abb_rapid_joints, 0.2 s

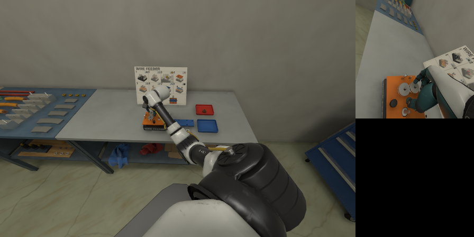R joints 31 15 86 20 -81 -9, 588 -312 118, 0 0 -100, 99 15 0, 26, tips 15 18 124, 15 75 125, 6 44 67, -10 42 58, -22 41 53. Torso joints 432. Base. Head -43 47. Camera 52 -57 675, 50 -46 -73, -68 -74 0
MoveAbsJ [31.1,14.8,86.4,19.9,-80.6,-8.8], vmax, fine, tool0;
g_MoveTo 26.0;
Set_thumb [15.5,18.5,124.2];
Set_index [14.7,75.2,125.3];
Set_middle [6.5,43.7,66.5];
Set_ring [-9.9,41.6,58.2];
Set_little [-21.9,40.7,52.9];
Set_torso [432.1];
Set_base [0.0,0.0,0.0];
Set_head [-42.6,47.0];

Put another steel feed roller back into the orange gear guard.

MoveAbsJ [32.1,19.6,83.5,21.6,-78.7,-5.2], vmax, fine, tool0;
g_MoveTo 26.1;
Set_thumb [15.6,18.9,124.2];
Set_index [14.7,75.5,125.3];
Set_middle [6.5,43.7,72.5];
Set_ring [-9.9,40.6,64.2];
Set_little [-21.9,40.7,56.9];
Set_base [-0.1,0.1,0.0];
